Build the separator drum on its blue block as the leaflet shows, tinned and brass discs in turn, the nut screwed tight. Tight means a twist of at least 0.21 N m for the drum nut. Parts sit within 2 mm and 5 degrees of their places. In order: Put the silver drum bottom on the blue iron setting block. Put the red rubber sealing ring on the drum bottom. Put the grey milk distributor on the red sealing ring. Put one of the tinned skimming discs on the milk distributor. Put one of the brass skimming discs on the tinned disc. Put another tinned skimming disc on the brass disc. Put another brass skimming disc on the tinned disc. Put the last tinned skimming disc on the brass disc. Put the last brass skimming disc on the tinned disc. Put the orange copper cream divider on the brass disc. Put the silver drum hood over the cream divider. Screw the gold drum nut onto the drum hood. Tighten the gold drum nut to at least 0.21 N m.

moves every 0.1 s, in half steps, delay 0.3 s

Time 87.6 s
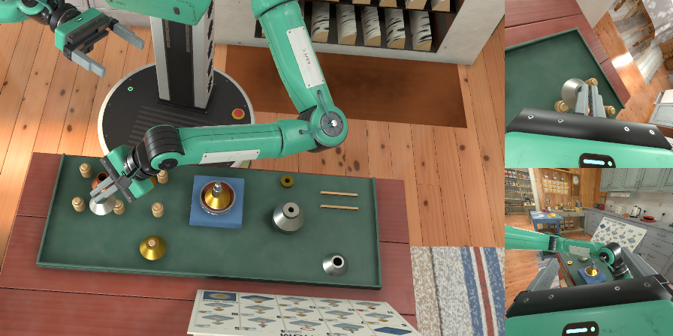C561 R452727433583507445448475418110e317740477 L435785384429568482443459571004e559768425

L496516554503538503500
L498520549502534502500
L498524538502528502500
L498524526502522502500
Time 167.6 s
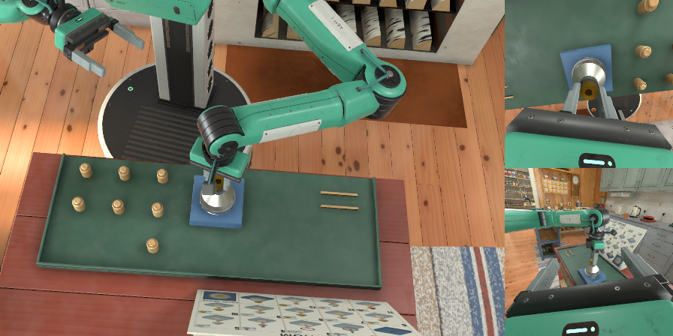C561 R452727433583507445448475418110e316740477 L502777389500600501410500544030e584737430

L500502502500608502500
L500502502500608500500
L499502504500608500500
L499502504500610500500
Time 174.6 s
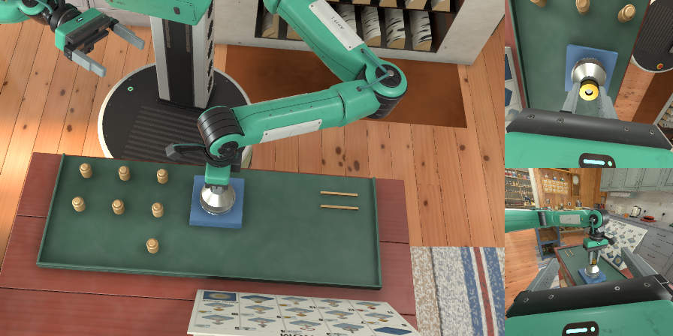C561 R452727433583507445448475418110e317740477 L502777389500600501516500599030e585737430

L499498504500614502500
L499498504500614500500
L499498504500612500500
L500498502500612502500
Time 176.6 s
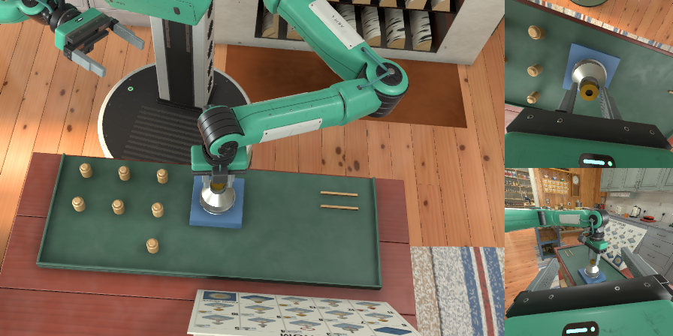C561 R452727433583507445448475418110e317740477 L502777390499600500598500518039e585736430

L500498502500386498500
L500498502500386500500
L500498502500386500500
L500498502500386500500
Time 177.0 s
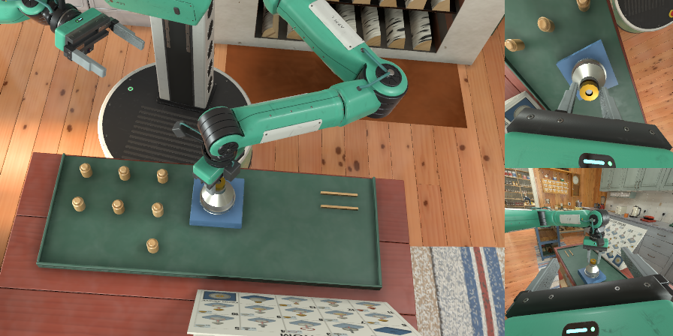C561 R452727433583507445448475418110e317740477 L502777389500600501554499584039e585736430

L500498502500386500500
L500498502500386498500
L500498502500388498500e498498498
L500498502500388500500
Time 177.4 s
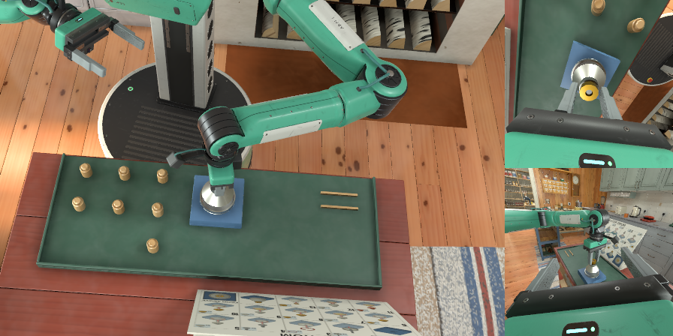C561 R452727433583507445448475418110e316740477 L502777389499600501475499597039e585737430

L500498502500386500500
L500498502500386498500
L500498502500388498500
L500498502500388500500
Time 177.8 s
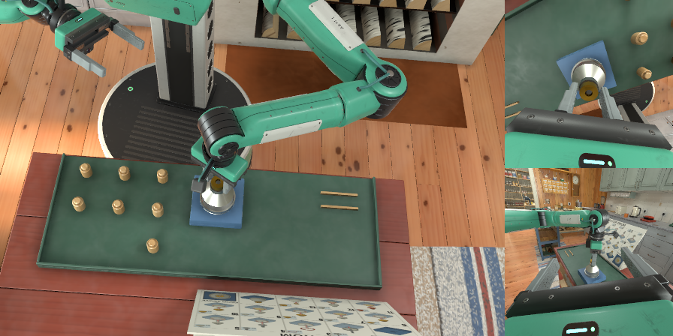C561 R452727433583507445448475418110e316740477 L502777389499600501412499547039e585737430

L500498502500386500500
L502498502500386498500e497498497
L500498502500386498500
L500498502500386498500
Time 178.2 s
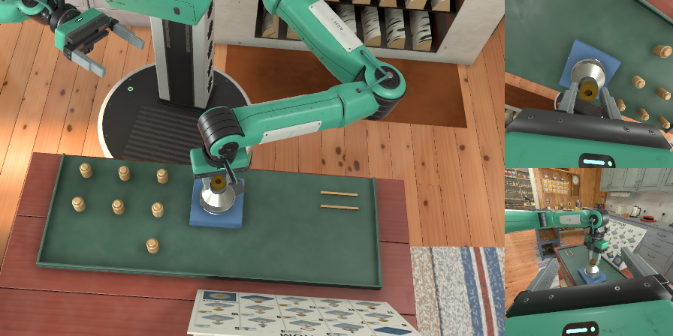C561 R452727433583507445448475418110e316740477 L502777389499600501405499468039e584738430

L499500504500394500500
L500498502500432500500
L500498502500474500500
hold
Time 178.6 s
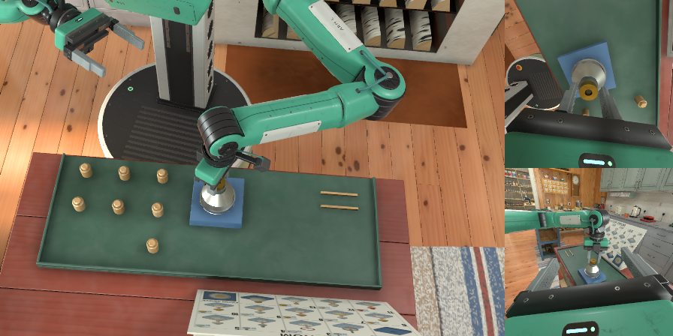C561 R452727433583507445448475418110e317740477 L502777389500600501450500413039e584738430

L500498502500500500461
hold
hold
hold
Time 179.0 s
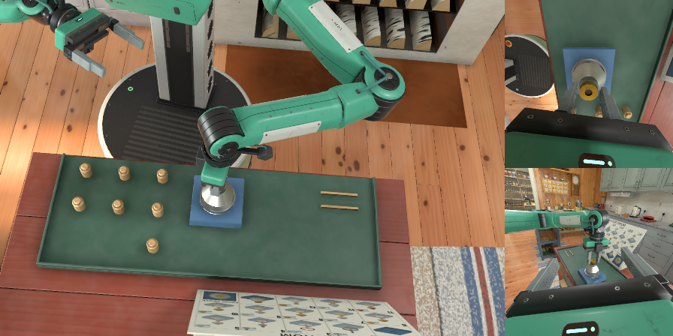C561 R452727433583507445448475418110e317740477 L502778389499600501478501402039e584739430

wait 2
L500498502500546500500
L500498502498592500500
L500498502498612500500
L500498502500612500500e500492498
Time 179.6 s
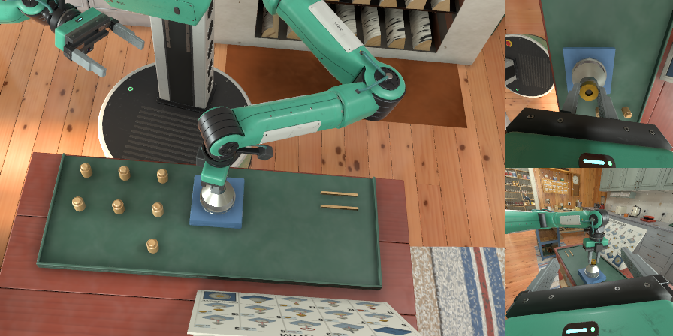C561 R452727433583507445448475418110e316740477 L502778390499600501476501403030e584739430

L500498502500614502500
L500498502500614502500
L500498502500614502500
L500498502500614502500
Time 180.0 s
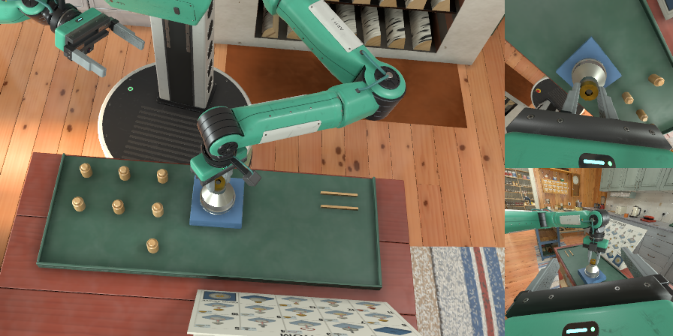C561 R452727433583507445448475418110e317740477 L502778390500600501414500450030e584738430

L500498502500614502500
L500498502500614502500
L498498502500614502500e498490498
L498498502500614502500
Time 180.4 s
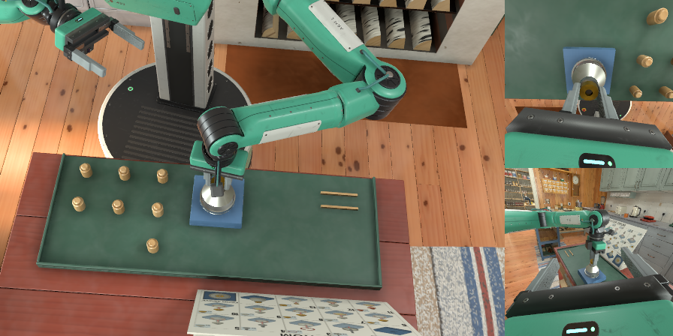C561 R452727433583507445448475418110e316740477 L502778390500600501404500529030e584738430

L498498502500612502500
L498498502500612502500
L498498502500614502500
L498498502500614502500
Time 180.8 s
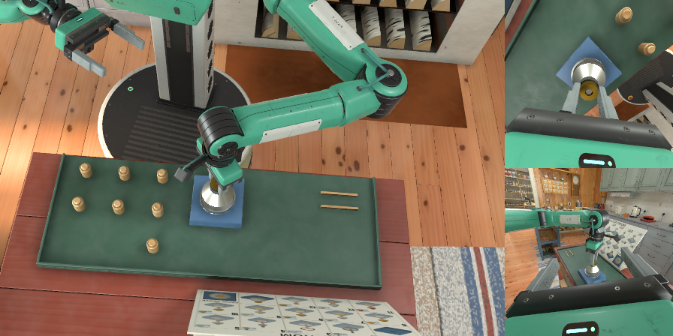C561 R452727433583507445448475418110e317740477 L502778390500600500457500590030e585736430

L498498502500614500500
L500498502500614500500
L500498502500614502500
L500498502500612502500e497492497
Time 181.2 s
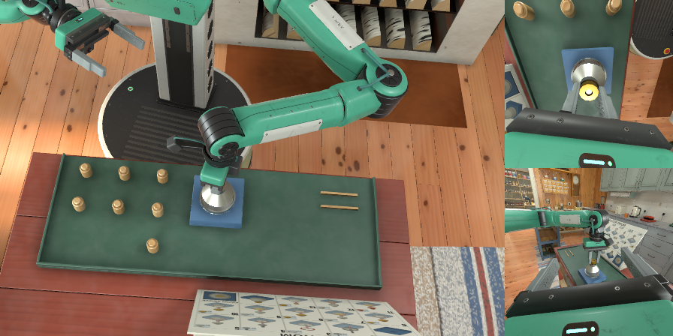C561 R452727433583507445448475418110e317740477 L502778389500600501536500593030e585736430

L500498502500614500500
L500498502500614500500
L500498502500614502500
L500498502500614502500
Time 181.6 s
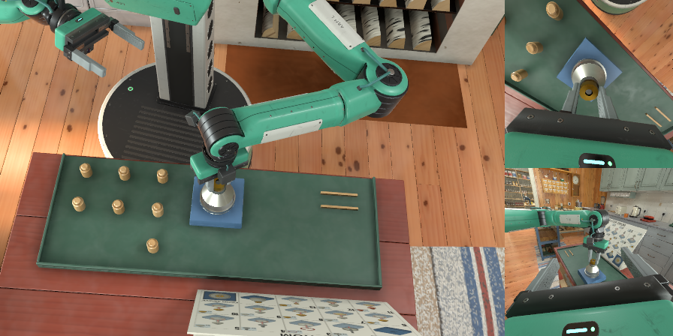C561 R452727433583507445448475418110e316740477 L502778389500600501593500537030e585736430

L500498502500614502500
L500498502500606500510
L500498502500568500509
hold
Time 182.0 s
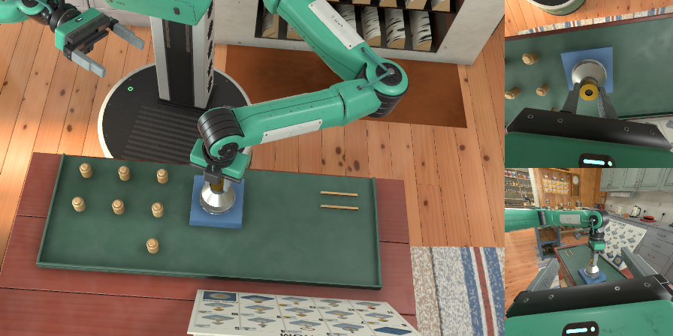C561 R452727433583507445448475418110e316740477 L502778389500600501590501457030e585736430

hold
L499498504500492500500
L499498504500454500500e502496500
L500498502500412500500
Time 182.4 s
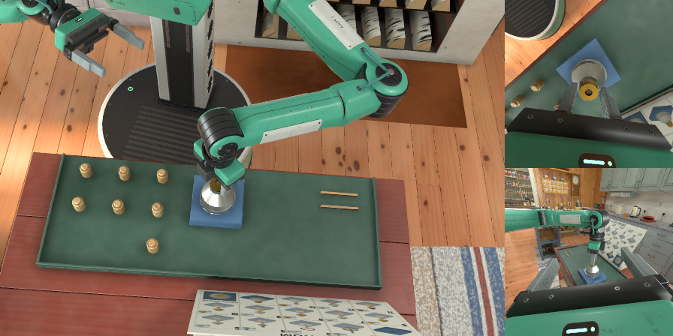C561 R452727433583507445448475418110e316740477 L502778389500600501566501425039e585736430

L500498502500392500500
L500498502500388500500
L500498502500386498500
L500498502500386498500
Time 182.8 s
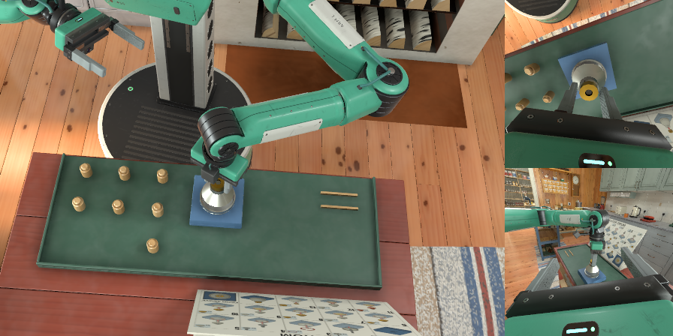C561 R452727433583507445448475418110e317740477 L502778389499600501591501458039e585735430

L500498502500386500500e497496497
L500498502500386500500
L500498502500386500500
L500498502500388500500
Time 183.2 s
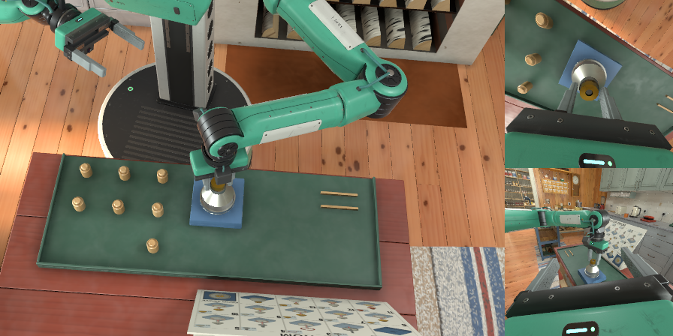C561 R452727433583507445448475418110e317740477 L502778389500600501593500538039e585736430

L500498502500388498500
L500498502500386498500
L500498502500386500500
L500498502500386500500
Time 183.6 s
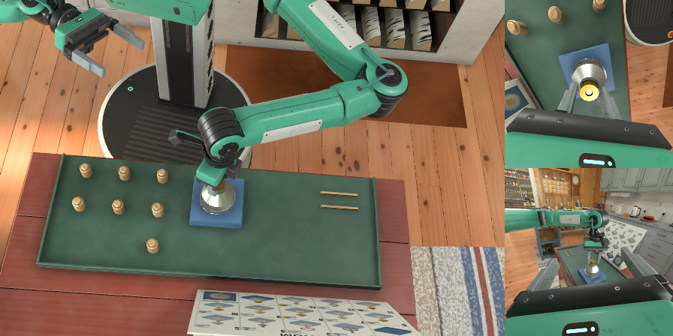C561 R452727433583507445448475418110e316740477 L502778389499600501535499594039e585736430

L500498502500386500500
L500498502500386498500e497500497
L500498502500388498500
L500498502500388500500
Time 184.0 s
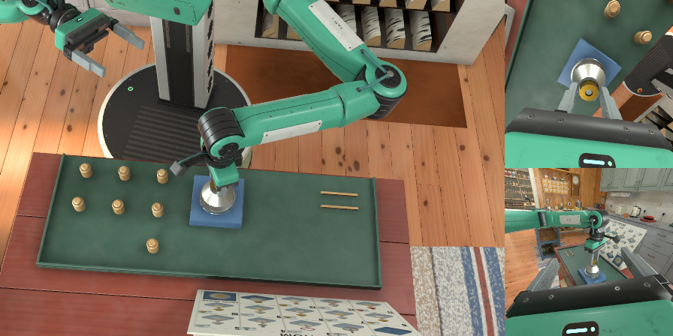C561 R452727433583507445448475418110e316740477 L502778389499600501455499589039e585737430

L500498502498386500500
L500498502500386498500
L499498504500388498500e498498498
L500498502500388500500
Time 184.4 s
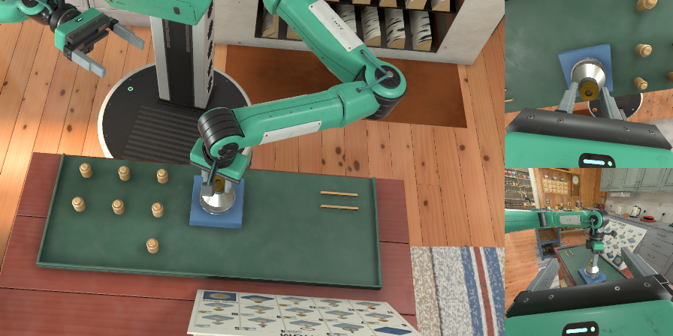C561 R452727433583507445448475418110e317740477 L502778389499600501404499528039e585738430

L500498502500386500500
L500498502500386500500
L500498502500386498500
L500498502500394498500
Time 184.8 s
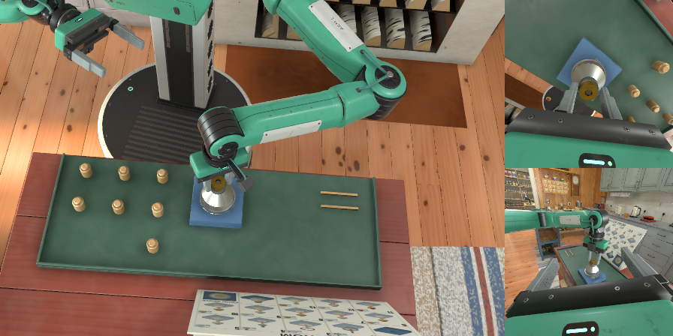C561 R452727433583507445448475418110e317740477 L502778389499600500409500458039e585738431

L500498502500432500500
L500498502500474500500
hold
L500498502500500500460
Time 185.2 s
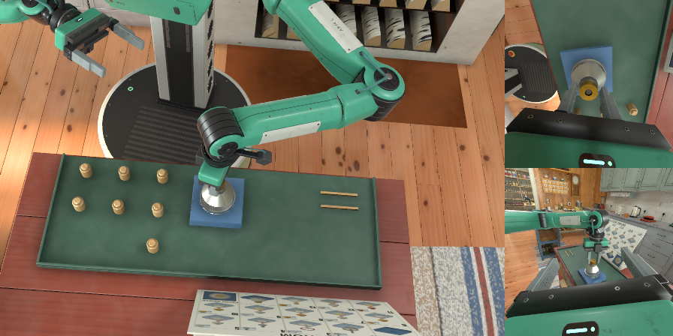C561 R452727433583507445448475418110e316740477 L502778389500600500474500404039e584739430

hold
hold
hold
hold
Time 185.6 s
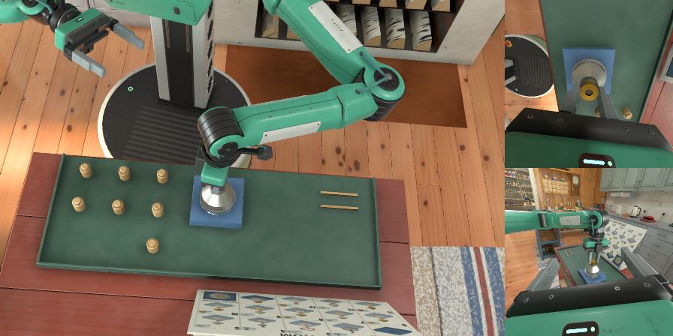C561 R452727433583507445448475418110e317740477 L502778389500600500479500402031e584739430

hold
L500498502500544500500
L500498502500588500500
L500498502500608500500e500492498
L500498502500608500500
L500498502500608500500
L500498502500608502500
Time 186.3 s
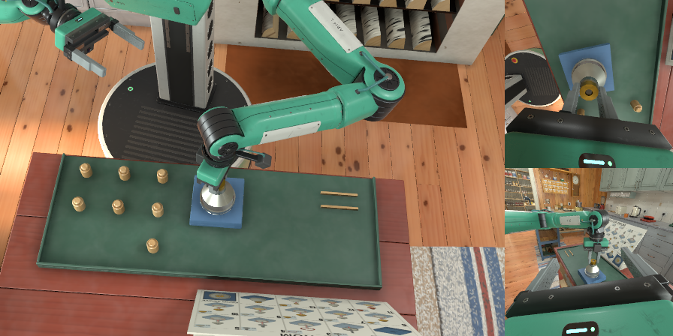C561 R452727433583507445448475418110e316740477 L502778389500600501450500413031e584739430

L500498502500610502500
L500498502500610502500
L500498502500608502500
L500498502500608502500e502492500
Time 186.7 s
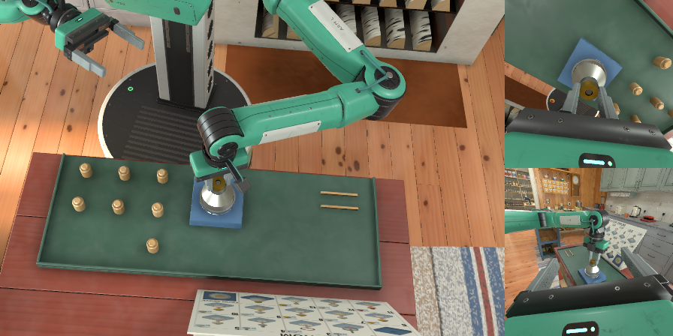C561 R452727433583507445448475418110e316740477 L502778389500600501404500474031e584738430

L500498502500608502500
L498498502500608502500
L498498502500610502500
L498498502500610502500
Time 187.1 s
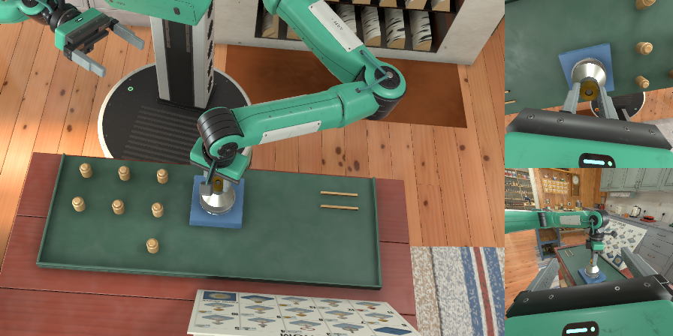C561 R452727433583507445448475418110e317740477 L502778389500600501413500550031e584737430

L498498502500608502500
L500498502500608502500
L499498504500610500500
L499498504500608500500e498494498
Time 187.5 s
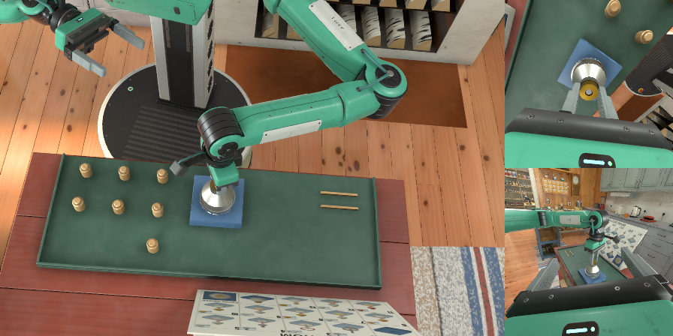C561 R452727433583507445448475418110e317740477 L502778389500600500474500597031e585737430

L497498503500596500500
L497498503500584500500
L499498504500580500500
L500498502500580502500
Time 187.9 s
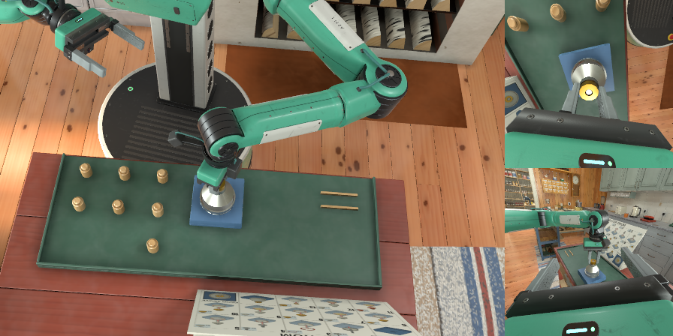C561 R452727433583507445448475418110e316740477 L502778389500600500550500587031e585736431

L500498502500578500500
L498498502500572500500
L498498502500548500500
hold
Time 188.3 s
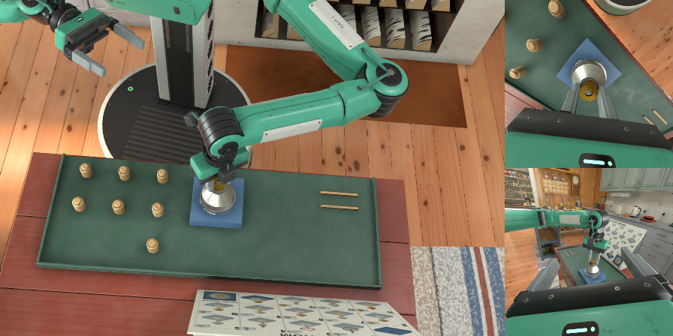C561 R452727433583507445448475418110e316740477 L502778390500600500590500544031e585736431

hold
hold
L498498502500522500500
L498498502500538500500
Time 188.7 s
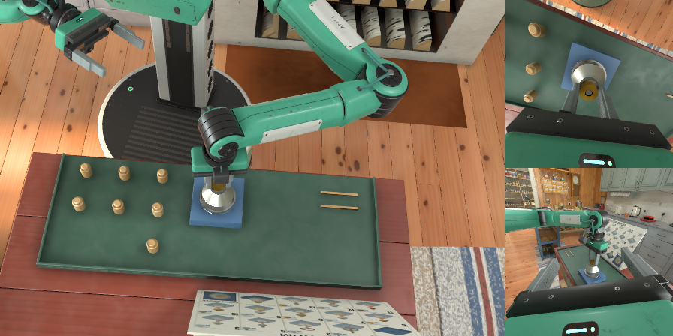C561 R452727433583507445448475418110e317740477 L502778389500600501599500512031e585736430

L498498502500530502500
hold
hold
hold
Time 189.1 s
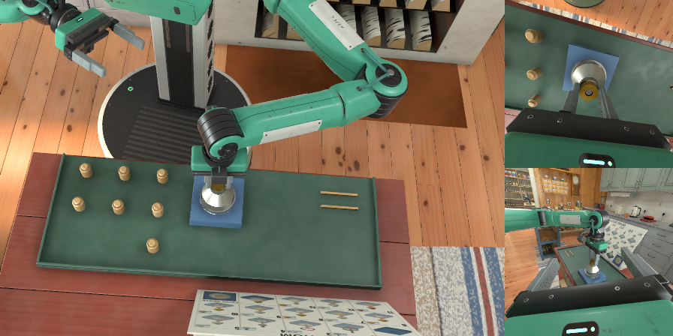C561 R452727433583507445448475418110e317740477 L502778389500600501600500499031e585736430

L497498503500520500500e500490498
L497498503500536500500
L498498502498528500500
hold
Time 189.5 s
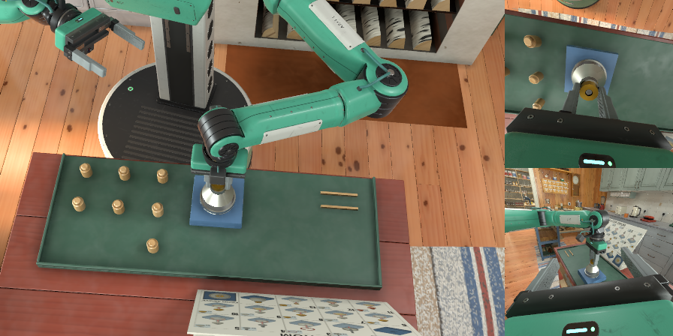C561 R452727433583507445448475418110e316740477 L502778389500600501600501494031e585736430

L498498502500504502500
hold
hold
L498498502500522500500
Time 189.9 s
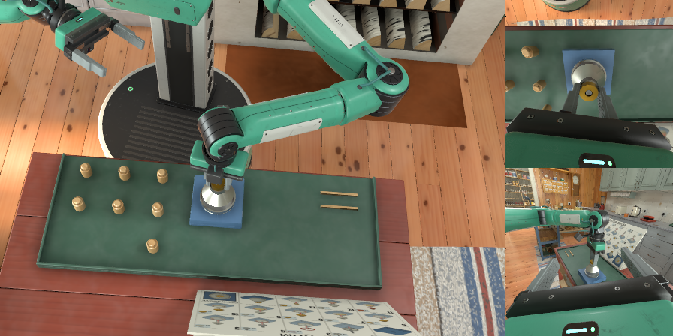C561 R452727433583507445448475418110e316740477 L502778390500600501597500477030e585735430

L498498502500538502500
L498498502500530502500
hold
L499498504500504500500
